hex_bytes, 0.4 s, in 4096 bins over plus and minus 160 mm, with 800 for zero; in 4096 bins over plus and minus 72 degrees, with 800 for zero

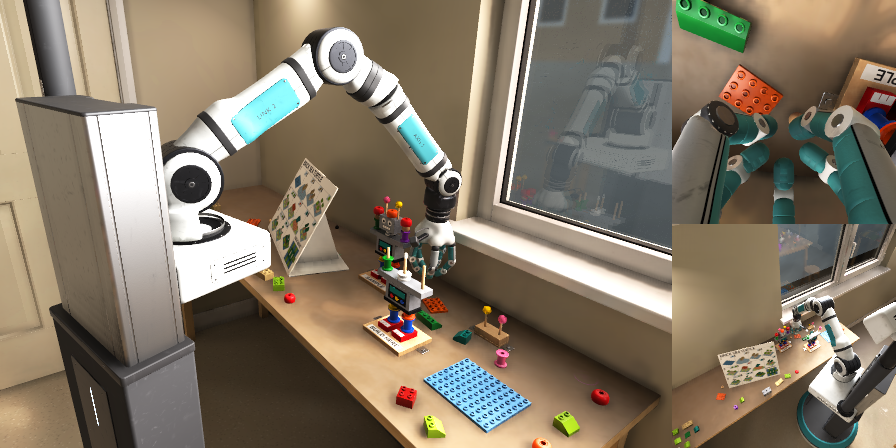R 253 524 1065, -3 100 8, 10 -8 99, 28, tips 0 -23 145, 19 -6 144, 13 18 144, -13 18 144, -20 -6 144. Base. Camera 619, 0 35 94, 100 -1 0

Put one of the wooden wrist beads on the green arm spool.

8008D4A8D803804801D5C80080580A7F98018137F77F780E80A7FE80E8077FF80E800800800
